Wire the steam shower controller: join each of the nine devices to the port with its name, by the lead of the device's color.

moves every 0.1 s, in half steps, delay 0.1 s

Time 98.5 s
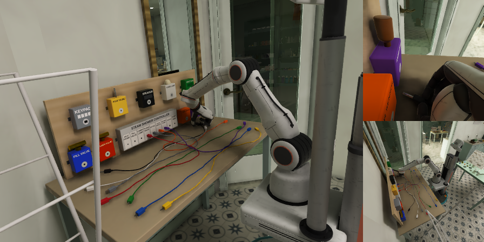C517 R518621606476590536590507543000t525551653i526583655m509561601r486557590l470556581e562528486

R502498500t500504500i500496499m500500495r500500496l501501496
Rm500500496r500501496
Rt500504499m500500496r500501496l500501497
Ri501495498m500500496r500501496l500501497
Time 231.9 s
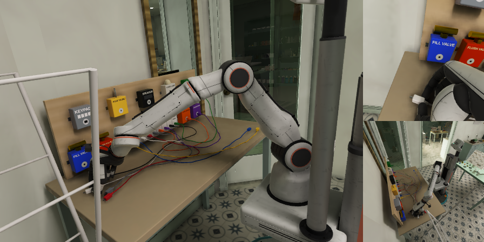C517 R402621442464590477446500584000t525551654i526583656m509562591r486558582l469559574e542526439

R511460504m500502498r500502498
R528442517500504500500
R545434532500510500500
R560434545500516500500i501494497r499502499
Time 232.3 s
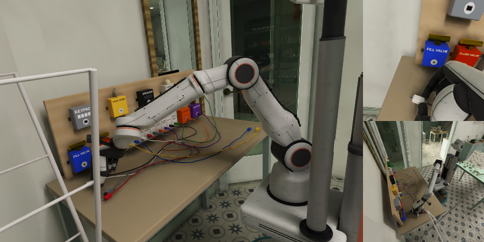C517 R407611445463590478449500586001t525551654i526583656m509564589r486560580l469559573e550521440

R570440555500520500500t501507498i501493497
R574446563500524500500t501508497i501492496
R575450567500526498500t501509496i501490495
R573454567502524498500t501511496i502489495
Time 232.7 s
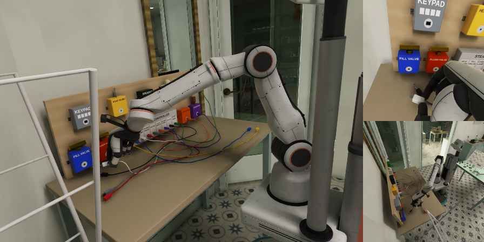C517 R422599458459590484464500593001t525551654i526582656m509564589r485561580l469559573e564515442

R573458571502524498500t501512495i502488494l500501500
R574460573502524498500
R572460573500524498500t502512495
R572462573500526498500
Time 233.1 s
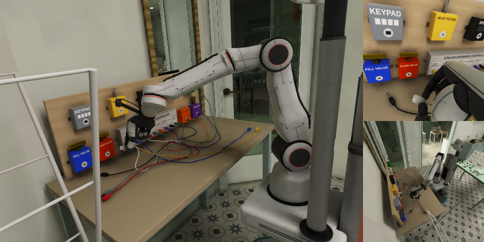C517 R438590473457590491480500598001t525551654i526582656m509564589r485561579l468560572e577511443

R572464575502526498500
R571464578502526498500
R569466580502526498500
R570466582502526498500
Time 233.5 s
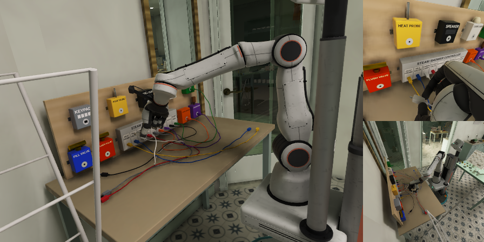C517 R453583490456590499499500600001t525551654i526582656m509564589r485561579l468560572e587510443

R567468580502524498500
R568468582500526498500
R568468582500526498500
R566470583502526500500
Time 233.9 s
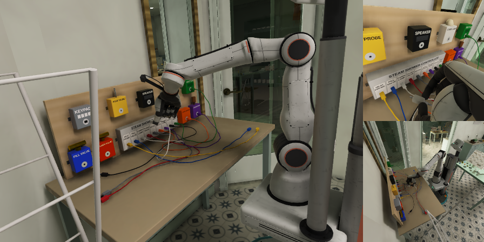C517 R467576507457590506517501599001t525551654i526582656m509564589r485561579l468560572e593510442

R564472585502526500500
R563472587502526498500
R561472588502526498500
R559474590502526498500
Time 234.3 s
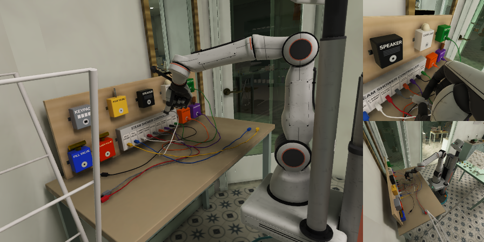C517 R481570525459590514534501594001t525551654i526582656m509564589r485561579l468560572e594510442

R555474591502526500500
R554476593502526500500
R550478596502526498500
R543480600502526498500
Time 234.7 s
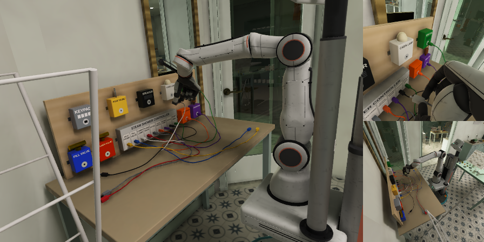C517 R492566545462590520550502586001t525551654i526582656m509564589r485561579l468560572e590510444

R535484601504524499500
R520490600504522499500
R504496599502518500500
R487504578502512500500
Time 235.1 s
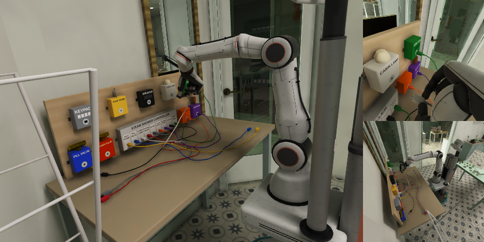C517 R497563566466590526563501578001t525551654i526582656m509564589r485561579l468560572e580512454

R478508551
R482504524
hold
R502496500t502510496i502490495
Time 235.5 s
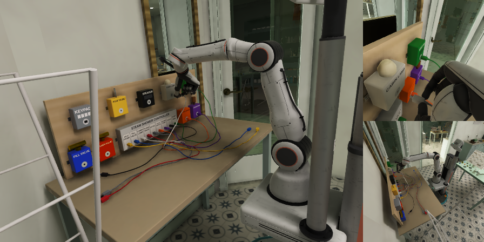C517 R494565574467590527565501576001t525551654i526582656m509564589r485561579l468560572e574514459

Rt501506498i501494497m500500499l501500499
Rt501504499i501495498
R500500500t501504498
R491498506
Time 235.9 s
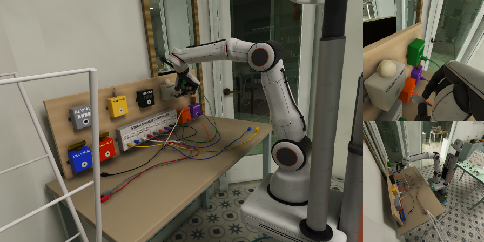C517 R494564574467590528565500576001t525550654i526583657m509564588r485561579l469560572e574513459

R482498514502502502500m500500501
R479500517503502504500
R481500516503502504500
R484498513t500506498i501494497l500500501
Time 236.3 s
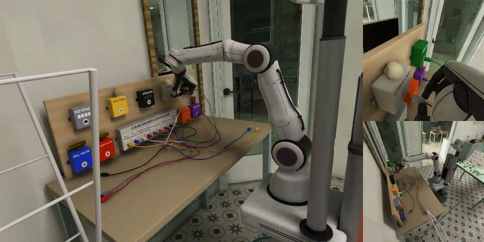C517 R489565577466589529566500575002t525550654i526583657m509564589r485561579l469560572e570515462

R487498509t500505498i501495497
R489496508
R491496508
R495498505
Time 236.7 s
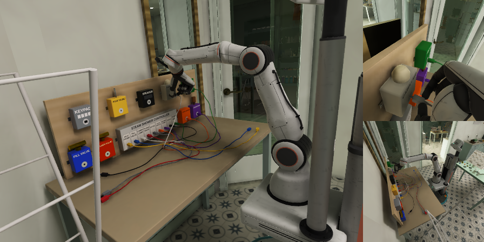C517 R487564579466589530566500575001t524551654i526583656m509564589r485561579l468560572e568517465

Ri501494497
Rt502507498i501493497
Rt502508497i501492496
R498500500t502511496i502489495l501499500
R495500503t503517492i503483491
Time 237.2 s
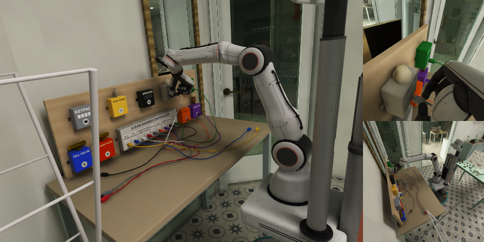C517 R487564580466589530566500575001t524551654i526583656m509564589r485561579l468560572e567517465

R489498506500500500500t504519491i504482490
R486498509i504481490l501500500
R482498510
Ri501480489
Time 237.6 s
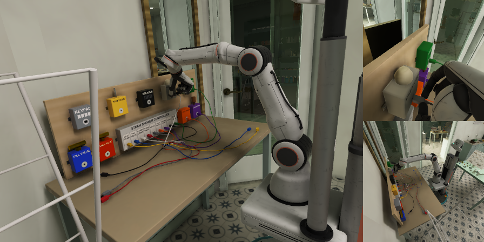C517 R486564581466589530567501574000t524552653i529583656m509564589r485561580l469559572e566518466

Rt503518491
hold
hold
R494500501t503514493i501485492
R500498500t501505498i500494498
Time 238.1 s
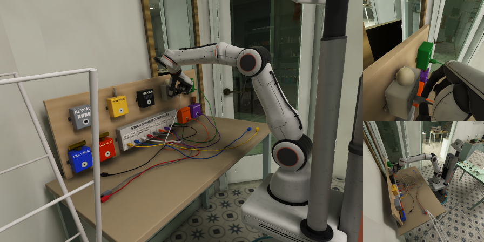C517 R485564581465589530567501574000t523552653i528583656m509564589r485561580l469559572e566517466

Rt500499500i501500500
Rt500499500i501501500
Rt500498500i500502500
R500500500t500498500i499502500
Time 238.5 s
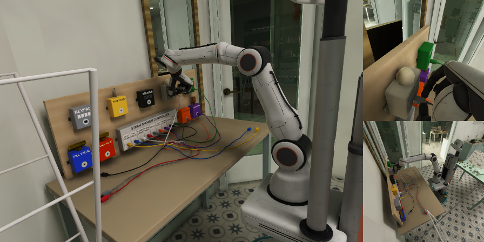C517 R485564581466589530566500575003t522550654i528585657m509564589r485561580l469559572e566517466

Rt500496500i499504500
Ri500503500
Rt501497500i499502499m500499505r500499502l500499502
Rt501498501i498500500m500498510r501497508l501497507
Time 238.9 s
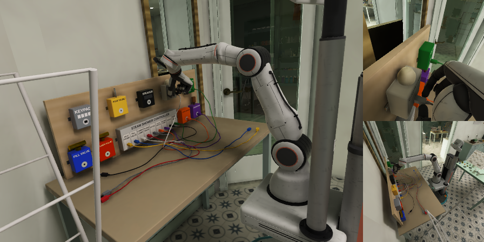C517 R485564581466589530566500575008t522547654i527589657m509564589r485561580l469559572e566518466

R504496497t501498501i498500500m500498511r501498506l500498505
Rt501499501m500500508r500496506l502497505
Rm500500506r500497505l502498504
hold
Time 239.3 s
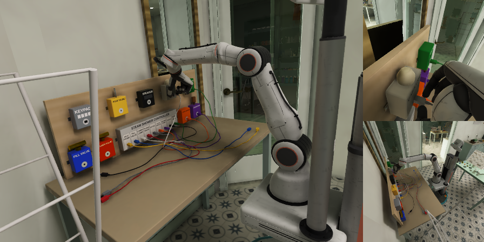C517 R485564581466589530566500575009t524544655i525589657m509562602r486557588l470555580e566517466

Rr500500503l500500502
R504498499m500500501r500501502l500500502
R511494492t500495500i499504500r500501502
R522486477r500501502l500501502
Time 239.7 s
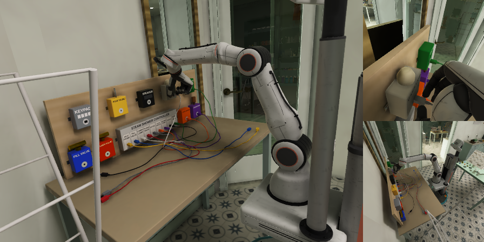C517 R485564581466589530566500575010t524544655i525589657m509561605r486556592l470554583e567517465

R531482453
R532484426500498500500t500499500
R517492405500496498500
R497502396498492498500
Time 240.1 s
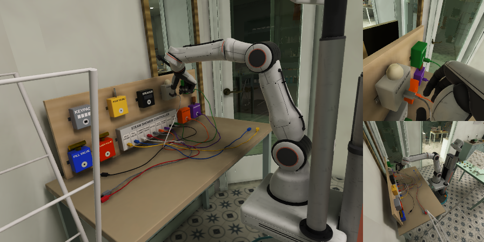C517 R491561569465589530565500576016t524540655i524593657m509562605r486557594l470555585e576512455

R479512396498490498500
R469518396498488498500
R457522398498488498500
R452524404498488498500
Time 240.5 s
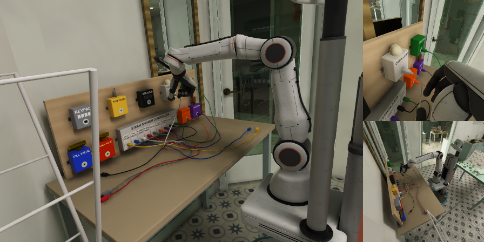C517 R485564546464589527559499580016t524540655i524593657m509562605r486557594l470555585e582511448

R446526407498488498500
R443528410496488501500
R439530412496488501500
R437530413498488500500
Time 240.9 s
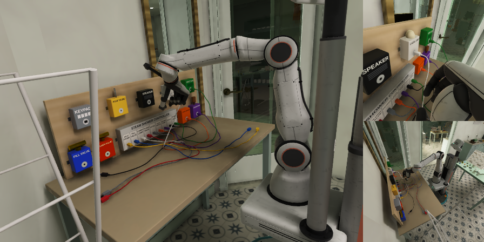C517 R473570527462589524553500585016t524540655i524593657m509562605r486557594l470555585e581511446

R436530415498486498500
R434532417498486498500
R431534420498488500500
R431536422498488500500
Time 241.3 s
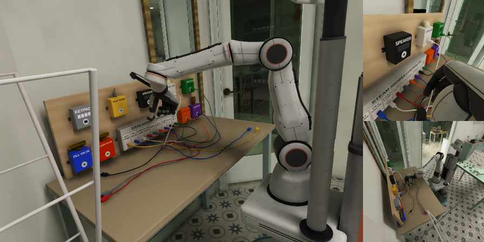C517 R459577508461590521545499589016t524540655i524593657m509562605r486557594l470555585e573512445

R430534426498488500500
R430536426498486500500
R428538429498486502500
R427538429498488502500
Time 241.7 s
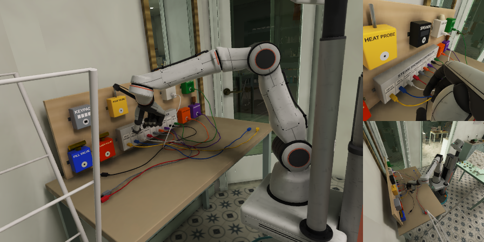C517 R443585492460590517537499593016t524540655i524593657m509562605r486557594l470555585e561516443

R427540433498488500500
R425544433498486500500
R424548438498486502500
R425550440498488502500
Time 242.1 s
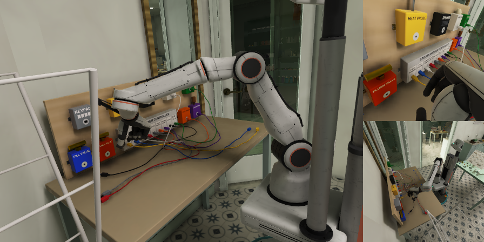C517 R427594478459590513529499596016t524540655i524593657m509562605r486557594l470555585e548522440

R428556447498488502500
R432564457498488502500
R447564470498492502500
R466560484
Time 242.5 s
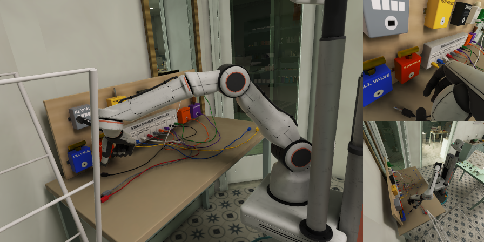C517 R411607467459591510522499598016t524540655i524593657m509562605r486557594l470555585e535532436

R487538496498498502500
R498518500
hold
hold
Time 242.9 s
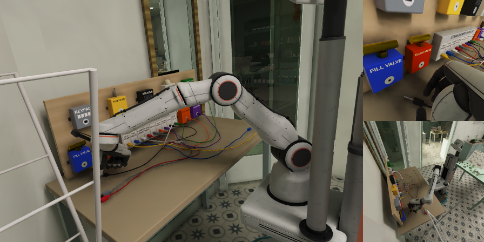C517 R408615465458590509521500598016t524540655i524593657m509562605r486557594l470555585e532534436

hold
hold
R502496502
R501496504
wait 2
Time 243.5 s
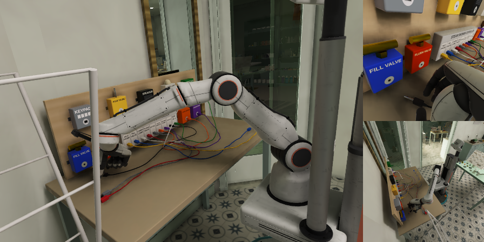C517 R408614466458590509521500598016t524540655i524593657m509562605r486557594l470555585e532534436

R502498500
hold
R502500502t500504500i500497500
R503508505500496500500t500503499i500498499
R506516509500494500500t501508497i501493497m500500497r500500497l501501497
R506520509500494500500t500499500i500499500m500501500r499500500l501500500
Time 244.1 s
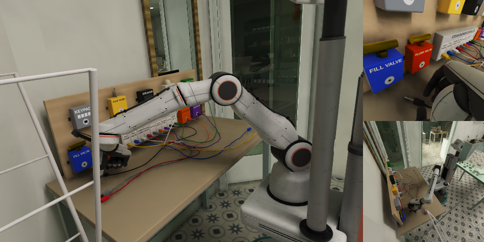C517 R408616467458590508519500598012t524543654i525591656m509561605r486557594l470555584e533534437

R506522509500494500500t501503499i501495499m500500499r500500498l500500499
R503520505t500498501i500501501m500500502r500500502l500500502
R503514504t500501500i500498500m500500501r500500501l500500501
R502506502t499499501i499502501m500500502
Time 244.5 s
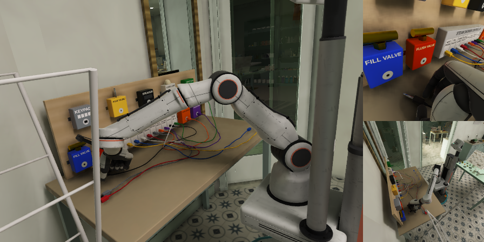C517 R408621468458590507516500599008t525545654i525588656m509561604r486557593l470556584e533534438

Rt500499501
hold
hold
Rt500505501i501496501
hold
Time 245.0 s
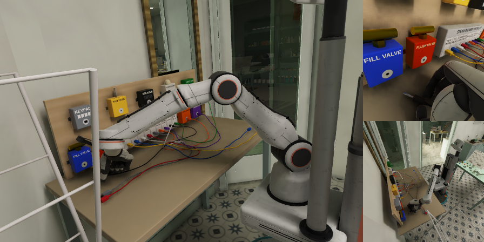C517 R408621468458590507516500599009t525545654i525589656m509561606r486557594l470556584e533534438

Ri500495500
Rt499503500i500495500
Ri500495500
Rt500502498i501496498m500500498r500500499l501500499
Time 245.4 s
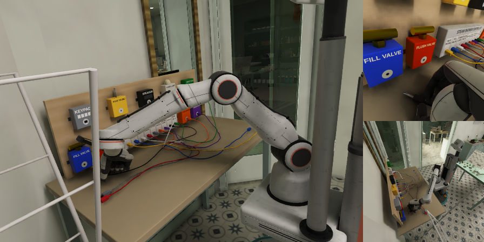C517 R408621468458590507516500599002t525549655i525584657m509561606r486557594l470556584e533534438

Rt501507496i502492495m500500495r500500496l501500496
Rt501511494i502489493
Rt501507497i501493496m500500495r500500496l501501496
Rt500503499i500497499m500500495r500500496l501501496
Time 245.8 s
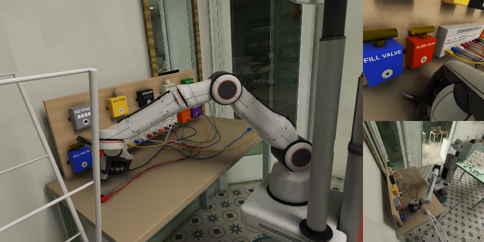C517 R408622468458590507516500599000t525550653i526582656m509561601r486557590l470556581e533534438

Rm500500496r500501496
Rm500500496r500501496l500501497
Rt500505499i501495498m500500496r500501496l500501497
Rm500500496r500501496l500501497
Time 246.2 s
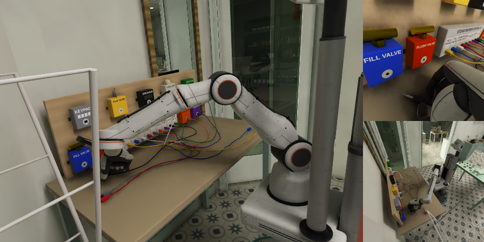C517 R408621468458590507516500599001t525550654i526582656m509562595r486558585l470557576e533534438

R504488499m500501496r500501497l500501497
R506472499t500506498i501493497r499501497
R517448503t501505498i501494498m500502498r499502498l500501498
R533430510500504500500
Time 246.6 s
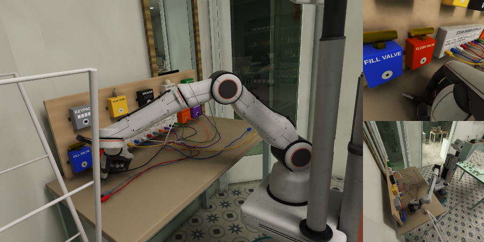C517 R409618468458590507516500599001t524550654i526582656m509563590r486559580l469559573e535531438

R551424518500510500500m500501499r500502499
R564424526500514500500t501506498i501494497
R572428534500514500500t501507497i501493496
R578432541500516500500t501509496i502491495
